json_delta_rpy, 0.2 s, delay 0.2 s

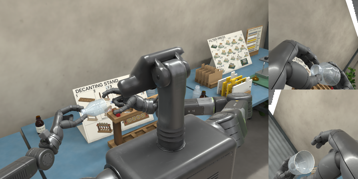R 441 -76 381, 1 100 0, 91 -1 42, 78, tips 15 0 124, 23 93 125, 7 93 125, -10 40 66, -21 39 60. L 443 47 381, 0 -100 -1, -91 1 -42, 17, tips 16 -29 125, 24 -62 125, 6 -60 125, -10 -43 56, -22 -42 51. Base. Camera -397 347 910, 75 -48 -45, -56 -83 -4

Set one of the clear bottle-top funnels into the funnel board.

{"right": {"position": {"x": 1.0, "y": 13.7, "z": -0.3}}, "left": {"grip": 0.02}}
